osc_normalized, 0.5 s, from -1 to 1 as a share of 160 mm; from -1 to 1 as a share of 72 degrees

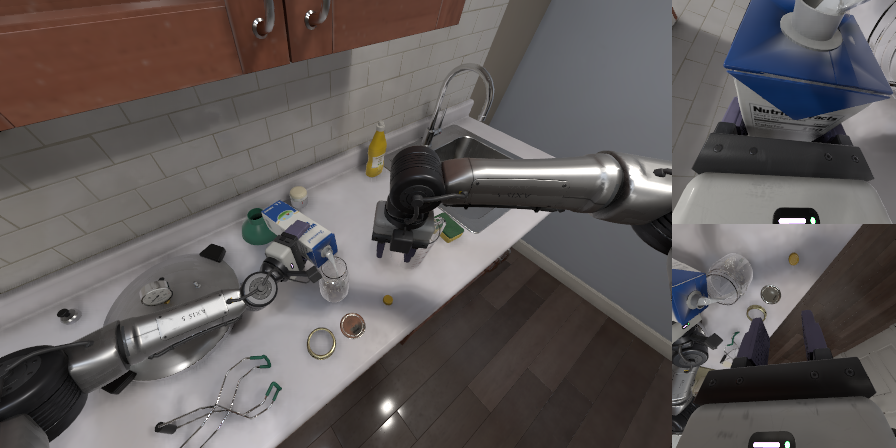R 468 -202 257, -1 0 -100, -45 -89 0, 42. L 618 -42 159, 71 -71 -4, -16 -10 -98, 67. Base. Head -15 50. Camera 234 -20 664, 62 -17 -77, -26 -97 0

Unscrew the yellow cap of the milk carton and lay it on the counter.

[0.000, 0.000, 0.000, 0.000, 0.000, 0.000, 0.11, 0.007, 0.006, 0.014, 0.023, -0.032, 0.000, -0.37, 0.000, 0.000, 0.000, 0.000, 0.000]
